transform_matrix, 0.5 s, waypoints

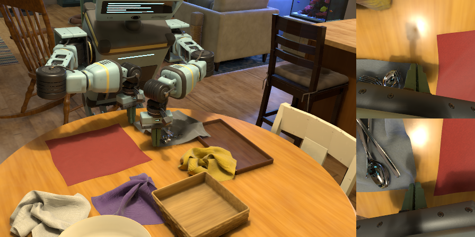R 340 -95 23, 1 1 -100, 23 -97 0, 2. L 545 -89 26, 0 0 -100, -28 -96 0, 2. Base. Camera 1532 -611 717, -75 47 -47, 51 86 5
right matrix: 0.974 0.228 0.010 0.340 0.228 -0.974 0.007 -0.095 0.011 -0.004 -1.000 0.023; gripper: 0.002
left matrix: 0.961 -0.277 0.000 0.545 -0.277 -0.961 -0.001 -0.089 0.001 0.001 -1.000 0.026; gripper: 0.002
base: 0.000 0.000 0.000

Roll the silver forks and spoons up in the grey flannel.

right matrix: 1.000 0.025 0.006 0.326 0.025 -1.000 0.002 -0.106 0.006 -0.002 -1.000 0.023; gripper: 0.003
left matrix: 0.999 -0.041 0.006 0.560 -0.041 -0.999 -0.002 -0.104 0.006 0.002 -1.000 0.026; gripper: 0.003
